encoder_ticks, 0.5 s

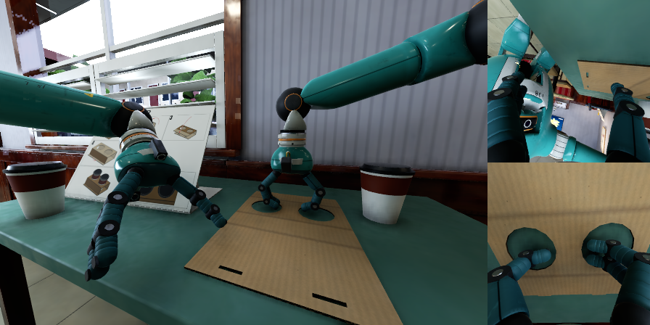R joints 117 72 -93 108 94 -73 5, 507 -213 5, 0 -1 -100, 56 83 -1, 49, tips 0 -34 130, 12 32 131, -12 32 131. L joints 105 53 -78 95 -44 78 11, 384 16 52, -66 -41 -63, 64 -75 -18, 126, tips 0 75 145, 12 -74 147, -12 -74 147. Torso joints 327. Base. Camera 178 -22 167, 96 -23 -14, -23 -97 0
3377,2871,991,3278,3113,1218,2100,49,0,-34,130,12,32,131,-12,32,131,3245,2648,1163,3127,1547,2936,2177,126,0,75,145,12,-74,147,-12,-74,147,327,0,0,2048

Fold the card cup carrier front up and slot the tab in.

3368,2867,989,3276,3106,1225,2101,20,0,-24,129,12,18,130,-12,18,130,3229,2638,1157,3116,1533,2928,2163,126,0,75,145,12,-74,147,-12,-74,147,327,0,0,2048
